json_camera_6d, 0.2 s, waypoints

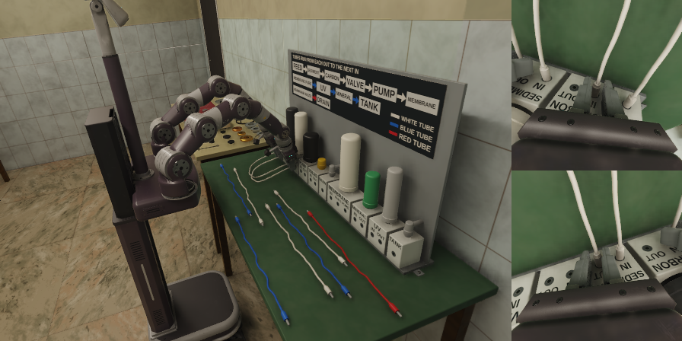R 173 -21 1545, 29 68 68, -34 -59 74, 22. L 125 -78 1665, 42 84 34, -32 -21 92, 22. Base. Camera 759, -9 -89 -46
{"right": {"position": [0.173, -0.021, 1.545], "rotation": [-0.896, 0.440, -0.063, -0.340, -0.586, 0.735], "gripper": 0.022}, "left": {"position": [0.125, -0.078, 1.665], "rotation": [-0.850, 0.496, -0.176, -0.316, -0.213, 0.924], "gripper": 0.022}, "base": [0.000, 0.000, 0.000]}

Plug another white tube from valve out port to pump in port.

{"right": {"position": [0.167, -0.028, 1.529], "rotation": [-0.912, 0.410, 0.000, -0.267, -0.595, 0.758], "gripper": 0.022}, "left": {"position": [0.116, -0.089, 1.656], "rotation": [-0.856, 0.485, -0.180, -0.316, -0.215, 0.924], "gripper": 0.022}, "base": [0.001, 0.000, 0.000]}
